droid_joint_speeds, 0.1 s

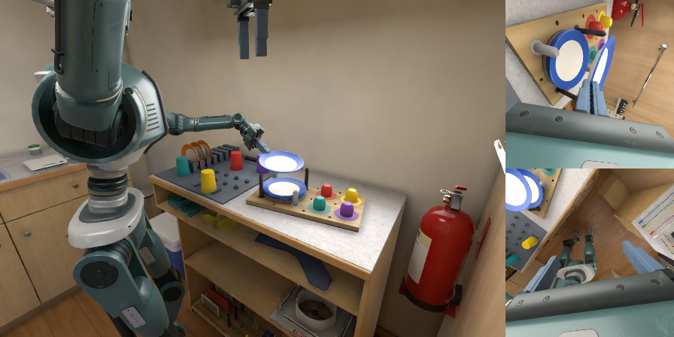R joints 157 39 -121 94 -41 104 -133, 360 -209 1374, 0 0 -100, 0 -100 0, 110. L joints 35 51 -36 89 107 -54 26, 541 208 1012, 36 -78 -50, 12 -49 86, 3. Torso joints 489. Base. Camera 200 -749 1341, 26 89 -37, 96 -29 -2

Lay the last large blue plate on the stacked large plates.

[0.00, 0.00, 0.00, 0.00, 0.00, 0.00, 0.00, 0.00, -0.17, -0.16, -0.01, -0.01, -0.02, 0.29, 0.13, 1.00, 0.000, 0.000, 0.000, 0.00]
